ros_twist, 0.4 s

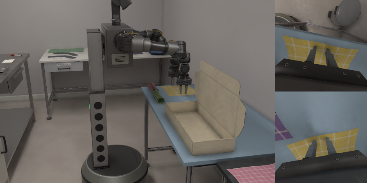R 567 -38 21, 0 6 -100, -100 7 0, 30. L 574 178 20, -1 -5 -100, 100 -7 0, 30. Base. Camera -221 -1989 776, 20 92 -34, 98 -21 -1

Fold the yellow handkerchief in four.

right_twist: {linear: {x: 0.002, y: 0.000, z: -0.019}, angular: {x: 0.00, y: 0.00, z: 0.00}}
right_gripper: {position: 0.030}
left_twist: {linear: {x: 0.003, y: -0.001, z: -0.017}, angular: {x: 0.00, y: 0.00, z: 0.00}}
left_gripper: {position: 0.030}
cmd_vel: {linear: {x: 0.000, y: 0.000}, angular: {z: 0.000}}
